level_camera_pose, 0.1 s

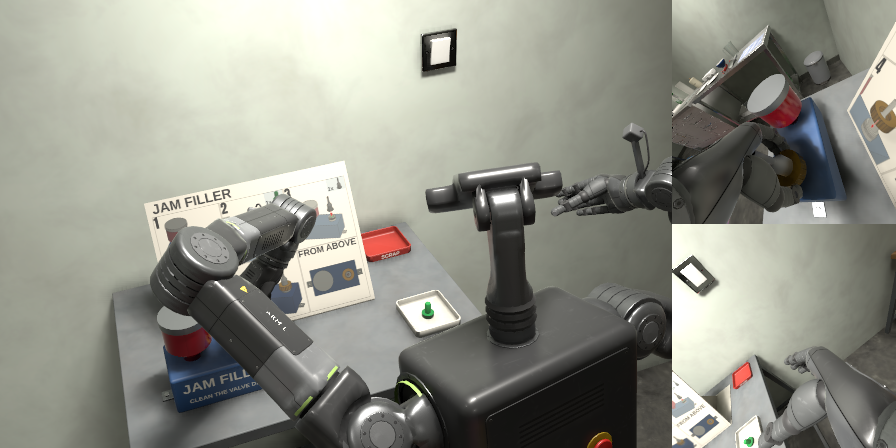R 373 713 1176, -86 47 19, 34 27 90, 96, tips 15 -12 123, 21 106 124, 4 106 125, -13 107 122, -28 104 102. L -218 844 1023, -1 100 0, 78 1 62, 49, tips 16 -14 125, 25 -78 126, 6 -78 126, -10 -43 56, -22 -41 51. Base. Camera 955, -4 53 85, 100 7 0
R593678544414547519534527590096t500500500i500500500m500500500r500500500l500500500 L445711506499600500578501562049t500500500i500500500m500500500r500500500l500500500 B500500500

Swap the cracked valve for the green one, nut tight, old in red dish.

L445711506499600500597501524055t499504500i500496500m500496500l501501501
